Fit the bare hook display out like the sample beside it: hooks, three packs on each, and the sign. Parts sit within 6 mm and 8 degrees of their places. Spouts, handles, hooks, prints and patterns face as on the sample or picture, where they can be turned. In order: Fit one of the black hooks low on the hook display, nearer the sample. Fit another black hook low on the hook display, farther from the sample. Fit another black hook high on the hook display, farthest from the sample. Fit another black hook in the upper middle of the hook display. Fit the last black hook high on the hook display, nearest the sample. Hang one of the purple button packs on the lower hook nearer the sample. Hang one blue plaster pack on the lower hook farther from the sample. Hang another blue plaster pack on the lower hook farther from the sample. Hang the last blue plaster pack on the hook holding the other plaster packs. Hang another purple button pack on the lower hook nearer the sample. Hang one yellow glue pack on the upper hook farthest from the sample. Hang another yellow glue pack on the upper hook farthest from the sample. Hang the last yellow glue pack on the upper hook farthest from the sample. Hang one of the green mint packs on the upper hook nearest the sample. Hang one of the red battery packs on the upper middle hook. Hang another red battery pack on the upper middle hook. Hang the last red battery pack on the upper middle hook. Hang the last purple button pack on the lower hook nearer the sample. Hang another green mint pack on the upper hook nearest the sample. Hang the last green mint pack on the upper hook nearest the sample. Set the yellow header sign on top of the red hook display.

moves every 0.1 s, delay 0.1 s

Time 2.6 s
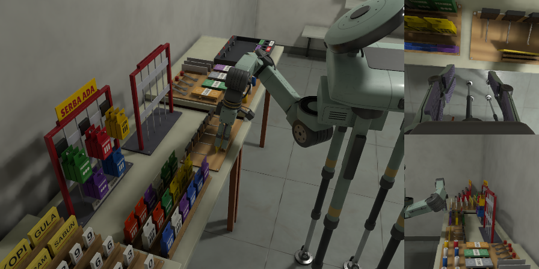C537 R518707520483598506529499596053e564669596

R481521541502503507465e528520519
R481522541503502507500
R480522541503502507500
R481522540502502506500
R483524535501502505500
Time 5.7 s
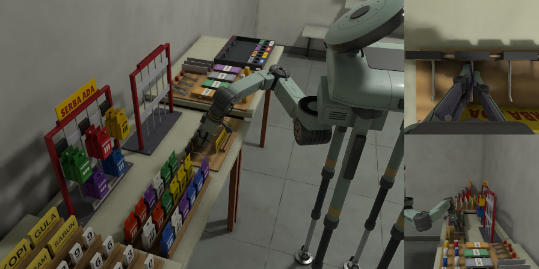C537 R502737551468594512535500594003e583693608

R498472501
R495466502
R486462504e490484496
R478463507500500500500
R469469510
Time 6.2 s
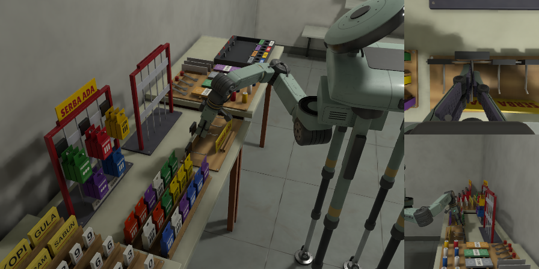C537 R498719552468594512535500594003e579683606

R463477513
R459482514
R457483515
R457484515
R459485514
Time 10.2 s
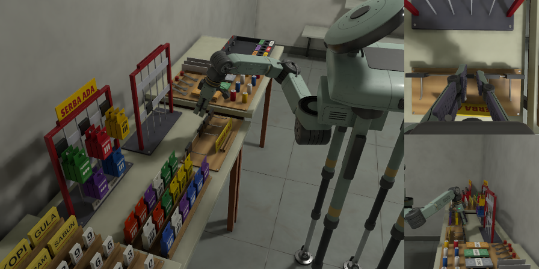C537 R504716578468594512534500594018e601691610

R528529515e536528500
R516525510
R507520506
R502512503
hold
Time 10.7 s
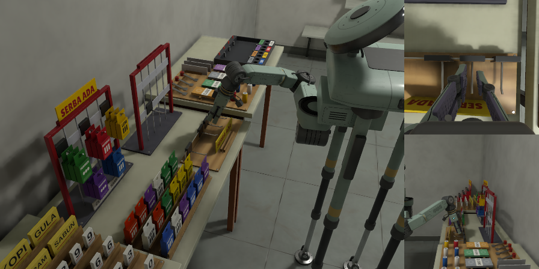C537 R514729584467594512534500594018e613701610

hold
hold
R500509499
R501517499
R501518499
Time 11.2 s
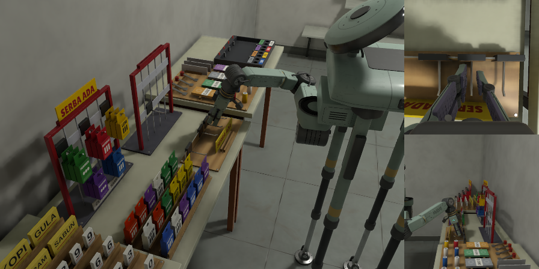C537 R514733584468594512534500594018e614703610

R500515500
R500509500
hold
hold
R500499499500500500482
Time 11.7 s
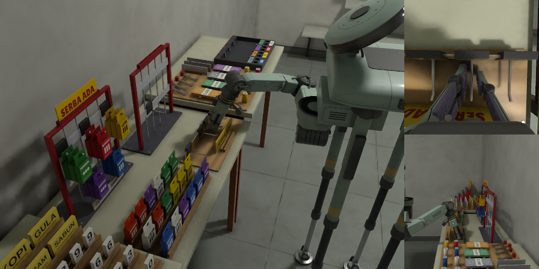C537 R514737584468594512534500594018e614705610

hold
R500500500
hold
hold
hold
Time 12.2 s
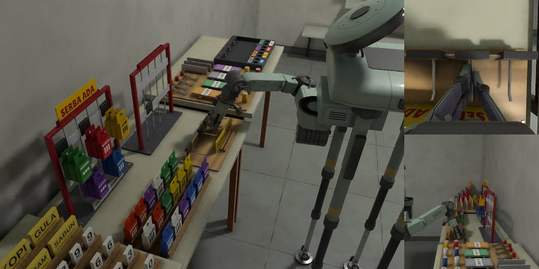C537 R514737583468594512534500594004e614705610

hold
hold
hold
hold
R500491500
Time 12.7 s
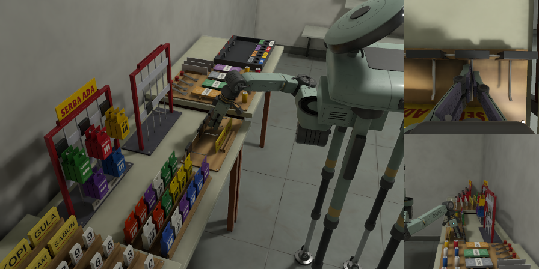C537 R514737583468594512534500594003e614705610

R499481500
R492472502
R484467504
R468463508
R460468508500500500500
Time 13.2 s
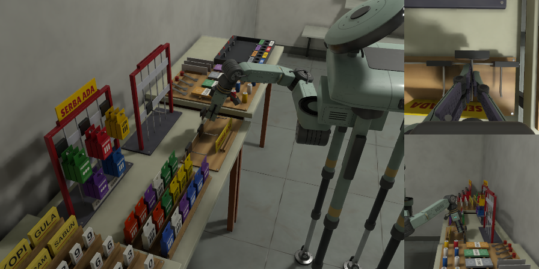C537 R508722585468594511534500594003e606695610

R455471509e455480498
R454473510
R454474510
R454475510
R456479511
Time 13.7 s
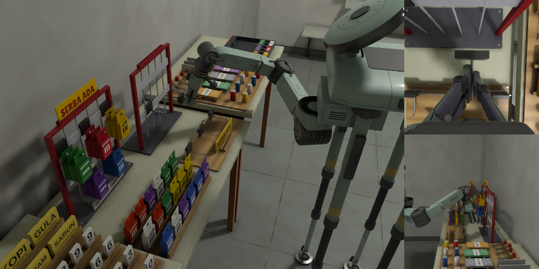C537 R485708589469595511534501594003e586686608

R461483511
R470490509
R479495507501500500500
R489499504
hold
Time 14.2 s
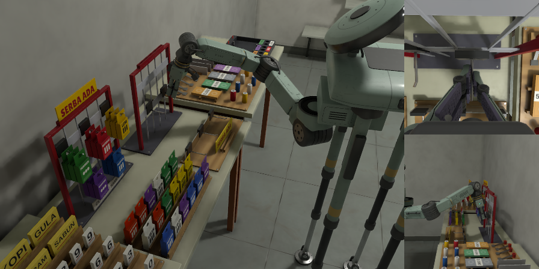C537 R468702594469595511534500594003e570679602

hold
hold
R496501503
R492502505
R493505504
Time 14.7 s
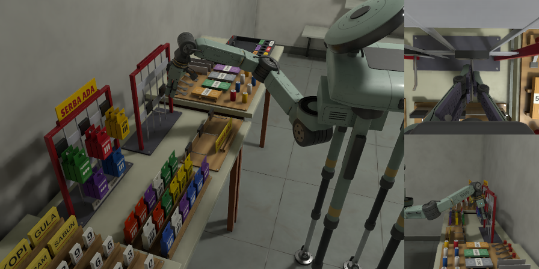C537 R466702595469594511534500594003e568679601

R496508502
R499511500
R500512500
R500509500
hold
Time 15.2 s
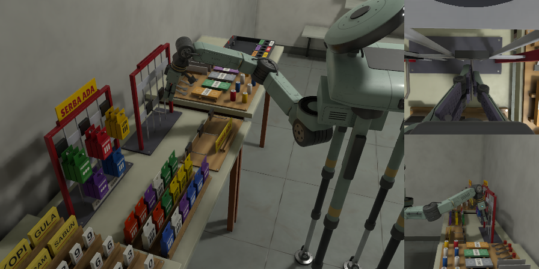C537 R465707595469594512534500594003e568681602

hold
hold
R500500500500500500512
hold
hold
hold
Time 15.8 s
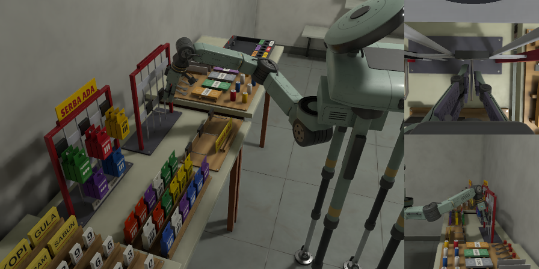C537 R465707595469594512534500594017e568682602

hold
hold
R503494499
R509483497
R520477494
R533480493e523496507
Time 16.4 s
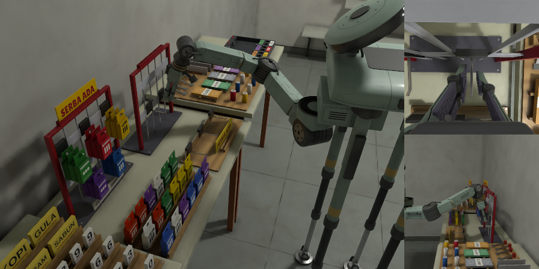C537 R468703594469594512534500594018e571679602

R541492496
R545507500
R543517504
R543523507
R541525507499500500500
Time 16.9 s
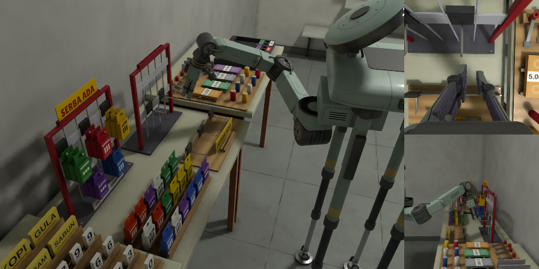C537 R490704594468594512534499594018e592685609

R541527507
R541527507
R542527508
R537527507
R531528506500500500500
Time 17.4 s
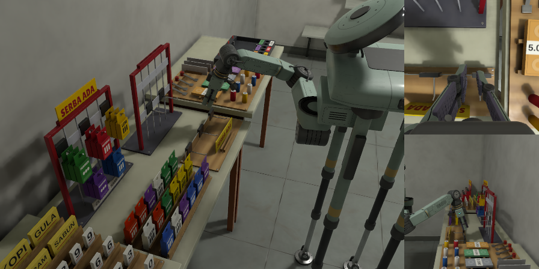C537 R513718598468594512534500594018e615698610

R521527505
R510522503
R503514501
R501506501
hold
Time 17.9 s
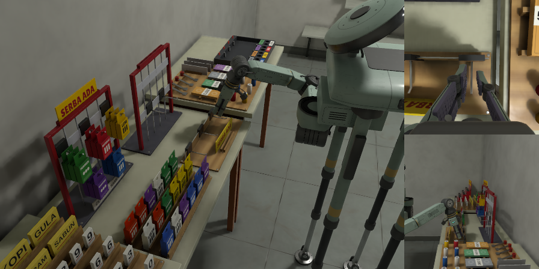C537 R520729600467594512534500594018e623705608

hold
hold
R499509499
R499518499e502514499
R500519499
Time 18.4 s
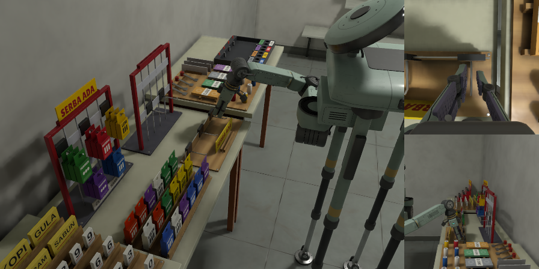C537 R520733600468594512534500594018e623707608

R500514500
R500508500
hold
hold
R501500500500500500482
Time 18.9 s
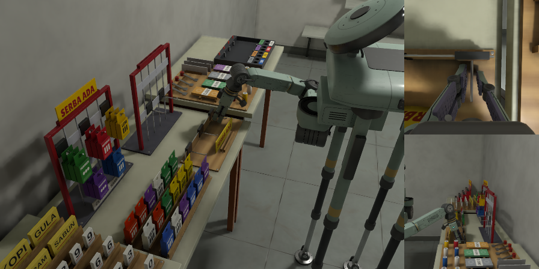C537 R520737600468594512534500594018e624710607

hold
R500500500
hold
hold
hold
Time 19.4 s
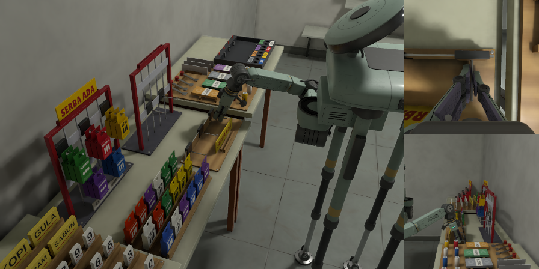C537 R520737600468594512534500594004e624710607

hold
hold
hold
hold
R500491500
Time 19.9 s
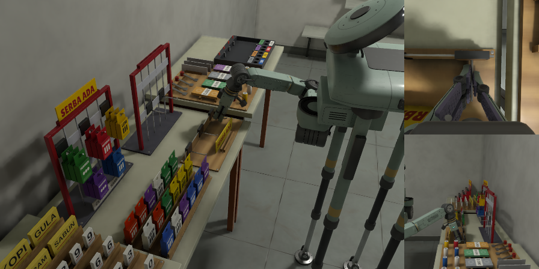C537 R520737600468594512534500594003e624710607

R499481500
R497470501
R493462501500500500500
R485456502
R479455503
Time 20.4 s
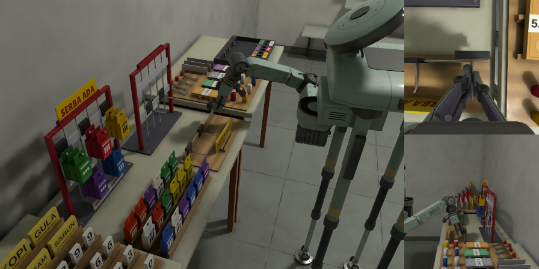C537 R517720600468594512534500594003e618698609

R472456505
R468458505
R467459505e469460496
R467459505e470457492
R467458505
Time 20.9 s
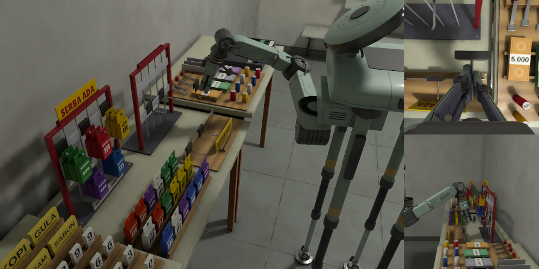C537 R502699603469594511534500594003e603683609

R466460505
R466460506
R466460506501500500500
R467466506
R468473507e461486482
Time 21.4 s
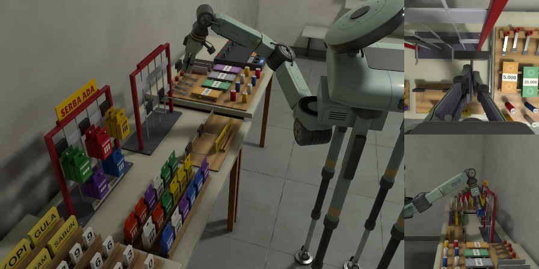C537 R483676605469594511534500594003e582666602

R474483507e468494486
R481493506
R490498505
R497500502500501500500
hold
